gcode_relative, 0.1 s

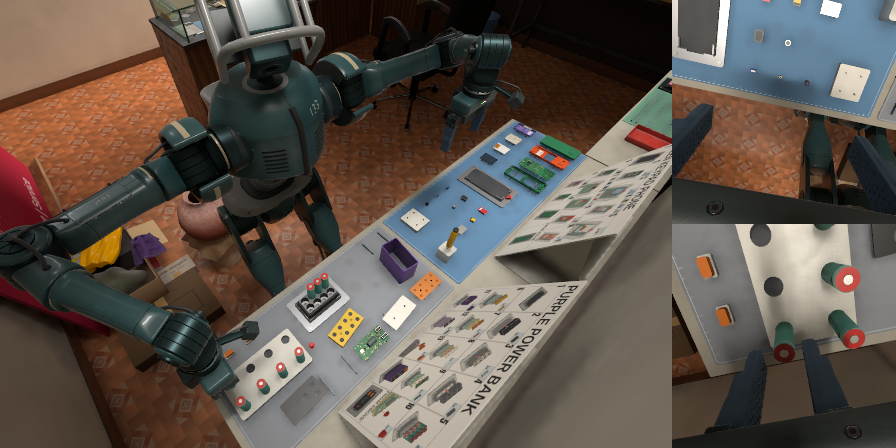R 398 -403 80, 0 1 -100, 100 1 0, 30. L 353 335 234, 0 0 -100, 0 -100 0, 110. Base. Camera 669 -351 778, -46 40 -79, 66 75 0

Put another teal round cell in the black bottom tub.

T1 G91 G1 X-0.1 Y-0.3 Z-3.1
